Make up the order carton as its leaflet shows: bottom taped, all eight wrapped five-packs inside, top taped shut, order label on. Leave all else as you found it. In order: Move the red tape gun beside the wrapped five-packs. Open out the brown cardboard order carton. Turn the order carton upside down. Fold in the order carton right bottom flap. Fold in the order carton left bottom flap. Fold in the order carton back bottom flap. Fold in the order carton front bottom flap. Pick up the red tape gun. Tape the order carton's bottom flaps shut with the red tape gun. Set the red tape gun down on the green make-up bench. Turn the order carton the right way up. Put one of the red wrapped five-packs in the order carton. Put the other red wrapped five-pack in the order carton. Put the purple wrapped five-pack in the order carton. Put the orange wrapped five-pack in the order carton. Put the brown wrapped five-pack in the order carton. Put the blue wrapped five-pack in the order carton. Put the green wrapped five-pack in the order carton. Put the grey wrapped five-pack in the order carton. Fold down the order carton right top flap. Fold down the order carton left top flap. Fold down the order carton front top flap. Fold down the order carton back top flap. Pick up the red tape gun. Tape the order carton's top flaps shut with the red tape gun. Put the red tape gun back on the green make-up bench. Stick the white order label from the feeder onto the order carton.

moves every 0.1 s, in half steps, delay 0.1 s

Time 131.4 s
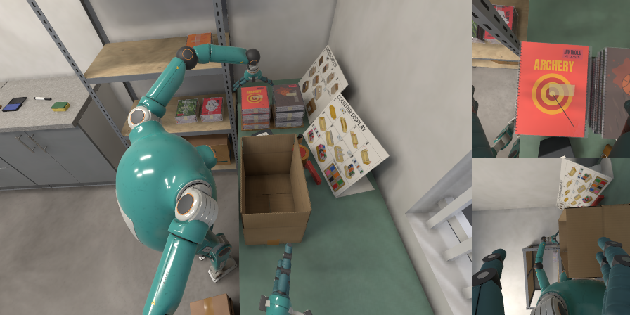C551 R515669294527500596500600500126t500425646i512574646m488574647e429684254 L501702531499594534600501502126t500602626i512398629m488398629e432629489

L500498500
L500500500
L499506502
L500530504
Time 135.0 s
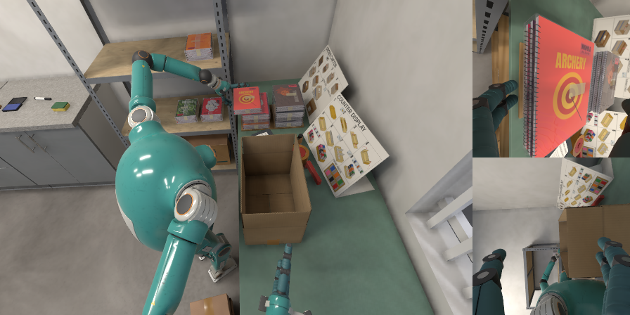C551 R515669294527500596500600500126t500425646i512574646m488574647e429684254 L476716530563575521577436502126t500598629i512444647m488443647e375637505

L492516502499500487500t500495505m500503499
L493516500499500490500t500487510
L494514499500500493500t500481510m500501500
L496514500500500493500t500475508
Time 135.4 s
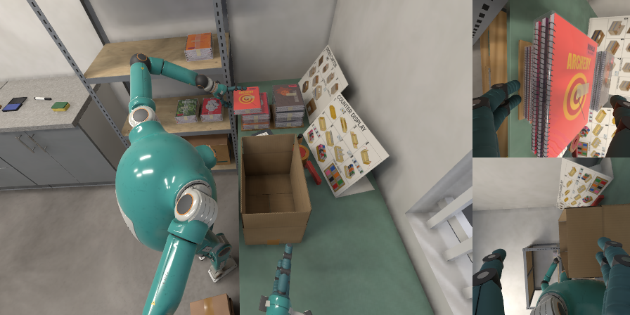C551 R515669294527500596500600500126t500425646i512574646m488574647e429684254 L474719531569569519570429502123t500589637i512448647m488449647e372640506

L497514501501500494500t500479504
L498512499500500496500t500484501
L500508500t500488500
Lt500494501i500504500m500504500
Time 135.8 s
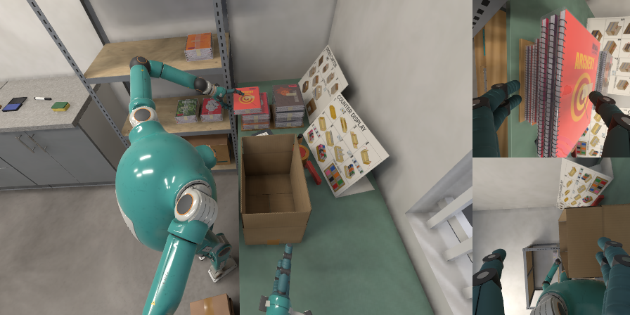C551 R515669294527500596500600500126t500425646i512574646m488574647e429684254 L473722530572566519567426502096t500561646i512448647m488448647e370644506

L502502501t500486502i500513500m500513500
Lt500496500i500499500m500499500
Lt500492499i500503500m500503500
Lt500503499i500493500m500493500
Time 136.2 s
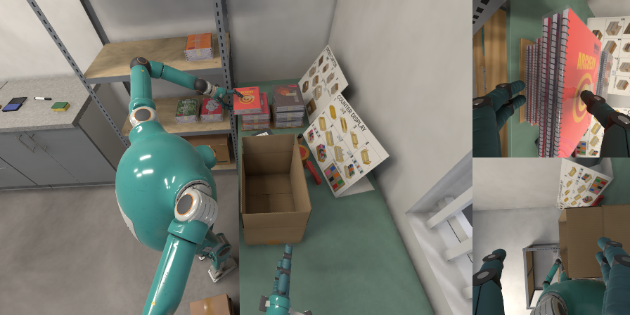C551 R515669294527500596500600500126t500425646i512574646m488574647e429684254 L474723530573566519567426502078t500550647i512455647m488456647e370644506

L503500499t500500499i500504499m500504499
L519500500t500493500i500511500m500511500
L535502501t500487500m500511500
L539502498t500488500i500512500m500512500
